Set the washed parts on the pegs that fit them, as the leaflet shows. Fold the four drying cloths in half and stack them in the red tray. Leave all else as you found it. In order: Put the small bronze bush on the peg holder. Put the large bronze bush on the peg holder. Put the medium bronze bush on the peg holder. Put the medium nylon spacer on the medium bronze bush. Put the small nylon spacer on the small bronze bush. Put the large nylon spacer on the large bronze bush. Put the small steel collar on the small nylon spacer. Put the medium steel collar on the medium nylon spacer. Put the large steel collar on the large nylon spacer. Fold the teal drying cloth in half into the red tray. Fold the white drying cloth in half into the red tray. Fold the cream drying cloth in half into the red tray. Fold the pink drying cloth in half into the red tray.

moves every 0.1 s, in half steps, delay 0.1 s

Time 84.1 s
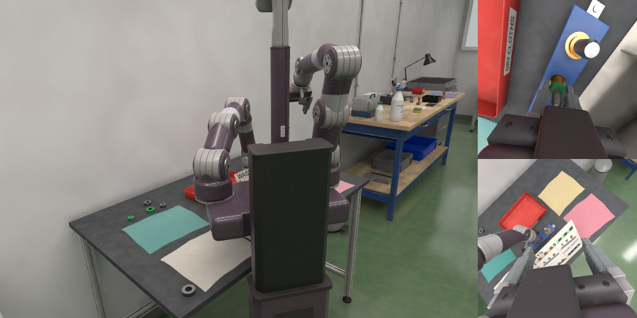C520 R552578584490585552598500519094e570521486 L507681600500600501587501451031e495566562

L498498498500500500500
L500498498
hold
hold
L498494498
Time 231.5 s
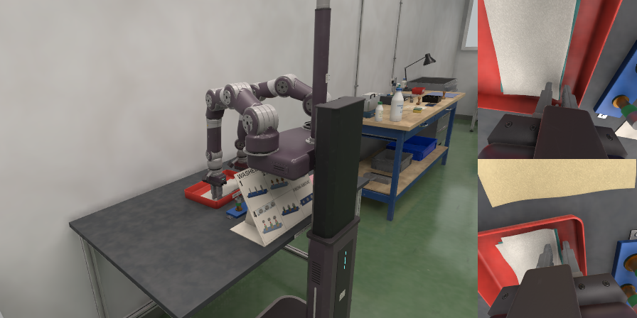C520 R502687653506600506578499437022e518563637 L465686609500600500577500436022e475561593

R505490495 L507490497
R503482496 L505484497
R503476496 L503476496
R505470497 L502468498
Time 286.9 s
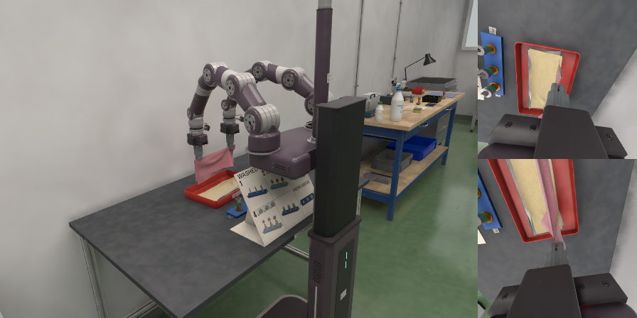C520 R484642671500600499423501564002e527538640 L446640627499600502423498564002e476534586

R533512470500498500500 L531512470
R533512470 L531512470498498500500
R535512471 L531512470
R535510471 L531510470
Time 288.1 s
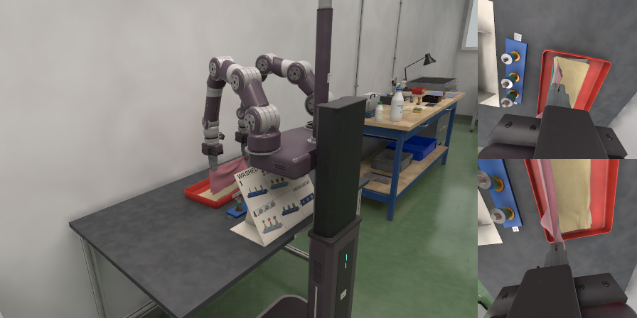C520 R504650653500600499423501564002e531531635 L464648610499600501423499564002e482529583

R514524488 L514524486
R511526492 L509524491
R505520497 L503522496
R502516498 L498518500
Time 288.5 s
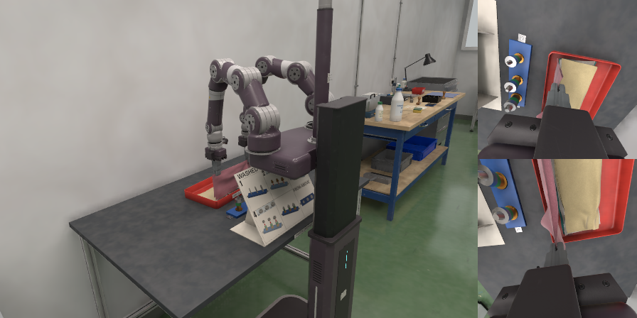C520 R507655651500600499423501563002e530533635 L468653607500600501423499564002e482532584

R500516500 L493516503
R500516502 L491514505
R497514504 L491514505
R497512504 L493514503
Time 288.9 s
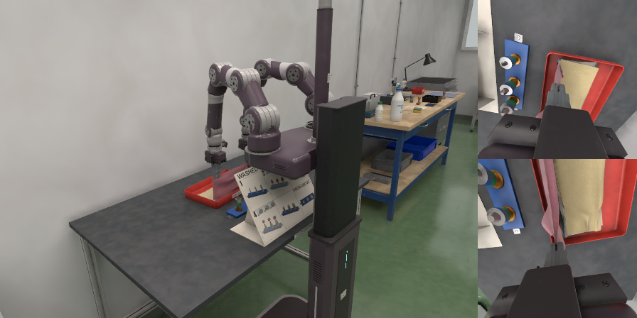C520 R507658651500600499423501563002e529537636 L466657608500600501423499564002e481535586

R495512505 L495514503
R493512507 L495512503
R488514510 L491512505
R482514516 L487514506
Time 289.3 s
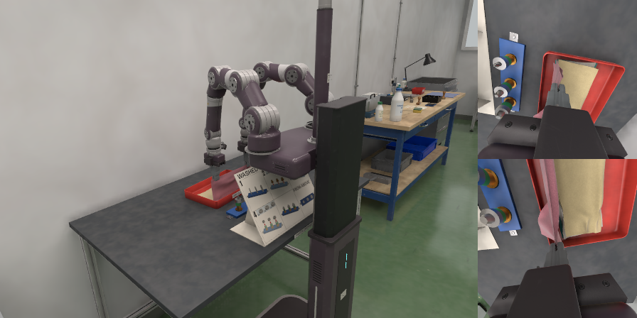C520 R506662652501600499423501563002e528540637 L465660609500600500423499564002e480539587

R479514517 L484516510
R479514519 L484516514
R479516521 L482516514
R477518521 L482518514
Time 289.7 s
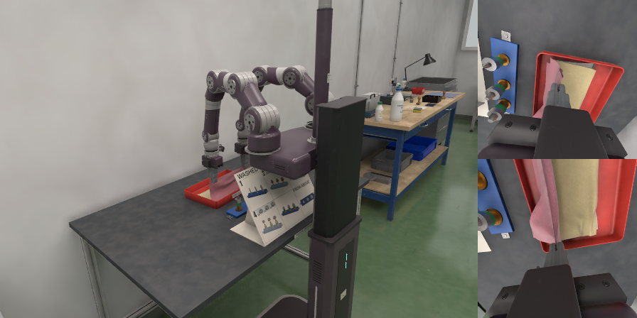C520 R501665655501600499423501564002e526545639 L462664612500600500423500564002e478543589

R477518519 L482518514
R479518517 L482518514
R484514516 L484516512
R488512512 L486514510
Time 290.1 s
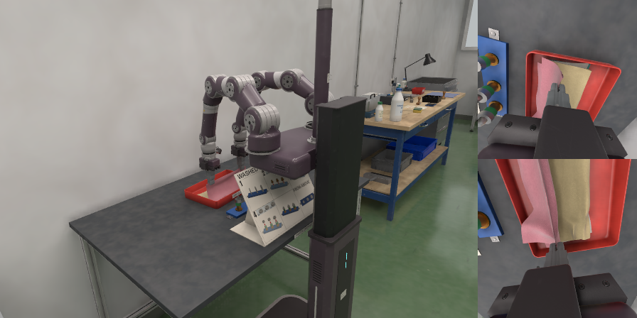C520 R496669659501600499423501564002e524551640 L458668615500600500423500564002e476548590

R491508509 L491508507
R495506505 L493506503
R497502504
hold
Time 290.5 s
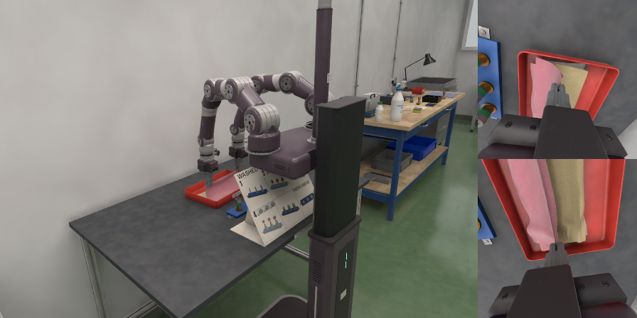C520 R494671662500600499423501564002e523554641 L456670617500600501423499564002e474551591

hold
hold
R500500500 L498500500
R497504504 L495506503
R493512507 L491512507
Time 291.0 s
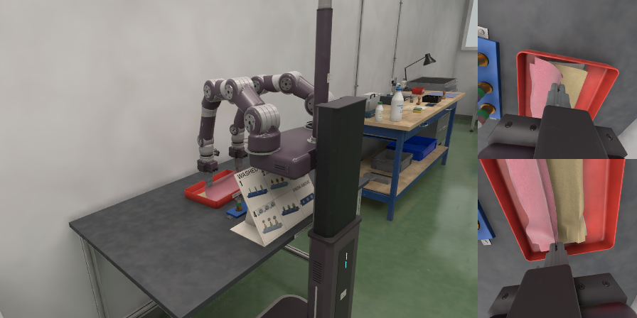C520 R493672662500600499423501564002e523555641 L456671617500600501423499564002e474551591

R488518510 L489518508
R486520512 L487520508
R486520514 L486520510
R486522514 L486522510
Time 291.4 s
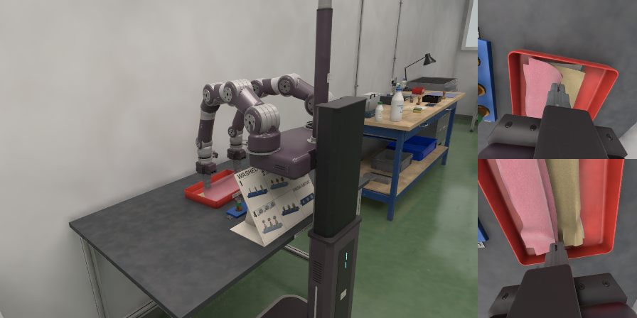C520 R491676664501600499423501564002e522560642 L453674619500600500423500564002e473556592

R486522514 L488524510
R486522514 L488524510
R486524512 L487522508
R486524512 L489522506
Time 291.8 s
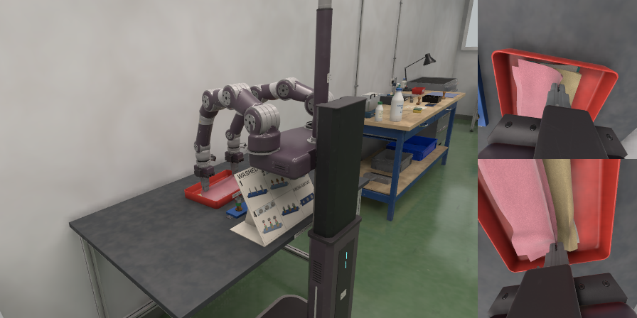C520 R488681667501600499423502564002e521567643 L450679622500600500423500564002e472562592

R488522510 L491522507
R493514507 L491516505
R497510504 L493510503
hold
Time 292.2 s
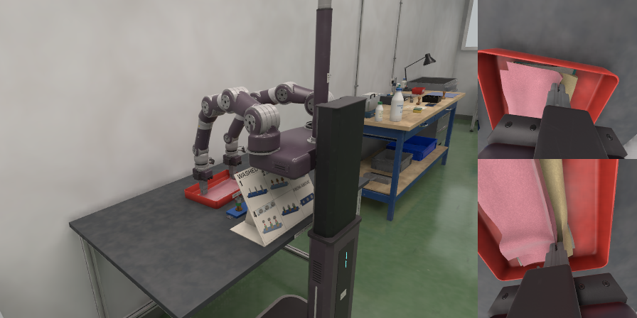C520 R485685669501600499423502564002e521574644 L448684624500600500423500564002e471568593

R502500500
hold
hold
R500498502 L500500500
R497498504 L498500502
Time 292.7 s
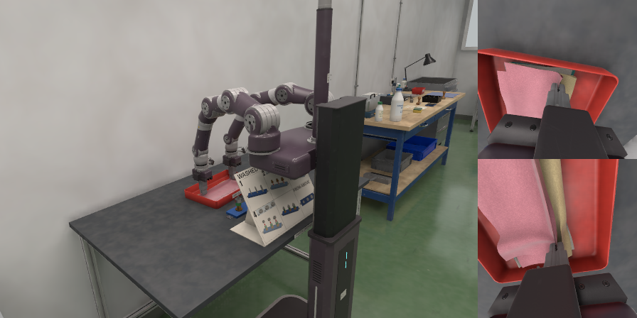C520 R484686669500600499423501564002e521575644 L448685624500600501423499564002e470569593

R495496505 L493498503
R493496507 L491496505
R493500507 L491498505
R493500507 L493500503
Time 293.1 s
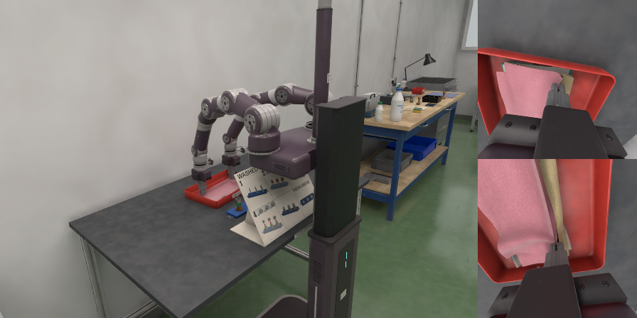C520 R483686670501600499423501564002e520576644 L446685625500600501423499564002e470570593

R495498505 L496500501
R497498504 L498500502
hold
hold
